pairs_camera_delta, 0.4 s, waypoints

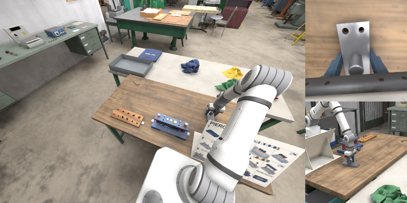R 494 111 869, -1 63 78, 96 21 -16, 56. Base. Camera 766, 0 -62 -78

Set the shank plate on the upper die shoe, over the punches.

position x=-8 y=-16 z=-22 rotation rx=-0.1 ry=+0.3 rz=+0.5 grip=-10 | base forward=+0 left=+0 turn_left=+0.0
